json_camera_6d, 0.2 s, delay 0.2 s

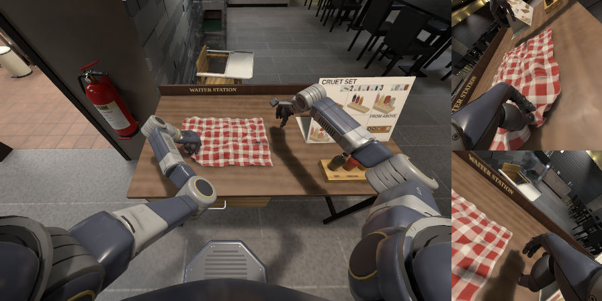R 253 -138 747, 0 58 81, 0 -81 58, 40, tips 15 19 124, 24 74 125, 7 74 125, -10 40 66, -22 39 59. L -148 4 771, 0 58 82, -87 40 -28, 0, tips 15 -37 125, 26 -50 126, 7 -51 125, -10 -43 56, -22 -41 51. Base. Head 0 54. Camera 1452, 0 -58 -81
{"right": {"position": [0.253, -0.138, 0.747], "rotation": [-1.000, 0.005, 0.001, -0.003, -0.813, 0.582], "gripper": 0.040, "thumb": [0.015, 0.019, 0.124], "index": [0.024, 0.074, 0.125], "middle": [0.007, 0.074, 0.125], "ring": [-0.010, 0.040, 0.066], "little": [-0.022, 0.039, 0.059]}, "left": {"position": [-0.148, 0.004, 0.771], "rotation": [0.490, 0.712, -0.503, -0.871, 0.399, -0.285], "gripper": 0.000, "thumb": [0.015, -0.037, 0.125], "index": [0.026, -0.050, 0.126], "middle": [0.007, -0.051, 0.125], "ring": [-0.010, -0.043, 0.056], "little": [-0.022, -0.041, 0.051]}, "base": [0.000, 0.000, 0.000], "head": [0.000, 0.949]}

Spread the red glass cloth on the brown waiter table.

{"right": {"position": [0.253, -0.138, 0.747], "rotation": [-1.000, 0.005, 0.001, -0.003, -0.813, 0.582], "gripper": 0.041, "thumb": [0.015, 0.019, 0.124], "index": [0.024, 0.075, 0.125], "middle": [0.007, 0.075, 0.125], "ring": [-0.010, 0.040, 0.066], "little": [-0.021, 0.040, 0.059]}, "left": {"position": [-0.148, 0.006, 0.773], "rotation": [0.492, 0.711, -0.503, -0.871, 0.400, -0.287], "gripper": 0.000, "thumb": [0.019, -0.072, 0.108], "index": [0.019, -0.034, 0.118], "middle": [0.005, -0.038, 0.117], "ring": [-0.010, -0.043, 0.056], "little": [-0.021, -0.041, 0.051]}, "base": [0.000, 0.000, 0.000], "head": [0.000, 0.949]}
